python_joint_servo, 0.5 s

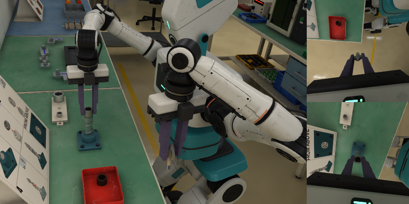R joints 123 20 -99 92 -60 91 -15, 420 -52 137, 0 0 -100, -100 8 0, 30. L joints 164 65 -124 108 -51 115 137, 306 346 240, -1 1 -100, -100 -8 0, 29. Torso joints 197. Base. Camera 631 879 747, -38 -77 -51, -92 39 9
right.servo_j([2.139, 0.345, -1.736, 1.613, -1.040, 1.594, -0.266])
right.gripper.move(0.030)
left.servo_j([2.865, 1.128, -2.157, 1.883, -0.895, 2.012, 2.398])
left.gripper.move(0.029)
torso.move(0.197)
base.move(0.000, 0.000, 0.000)

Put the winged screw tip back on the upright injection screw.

right.servo_j([2.154, 0.343, -1.724, 1.594, -1.026, 1.617, -0.274])
right.gripper.move(0.044)
left.servo_j([2.845, 1.106, -2.135, 1.882, -0.882, 1.999, 2.418])
left.gripper.move(0.000)
